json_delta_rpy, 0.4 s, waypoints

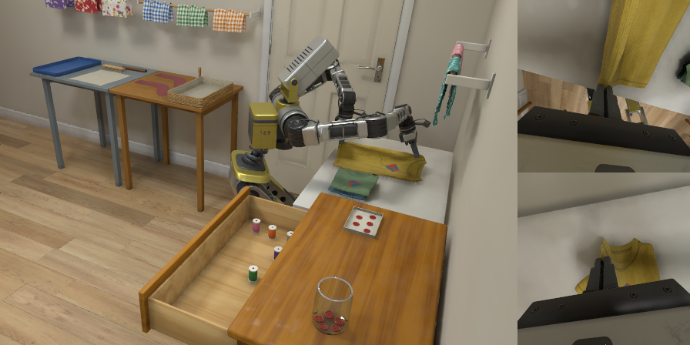R 610 -171 845, 41 -22 -89, -46 -89 0, 4. L 311 -15 845, 0 0 -100, -46 -89 0, 3. Base. Camera -373 -1822 1644, 14 87 -46, 99 -14 5

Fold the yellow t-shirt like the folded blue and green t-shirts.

{"right": {"position": {"x": -12.4, "y": -24.3, "z": 29.6}, "rotation": {"roll": -0.1, "pitch": 0.0, "yaw": -0.1}}, "left": {"position": {"x": -12.4, "y": -23.3, "z": 28.0}, "rotation": {"roll": -0.1, "pitch": 0.1, "yaw": 0.0}, "grip": 0.02}, "base": {"forward": -0.2, "left": 0.0, "turn_left": 0.0}}
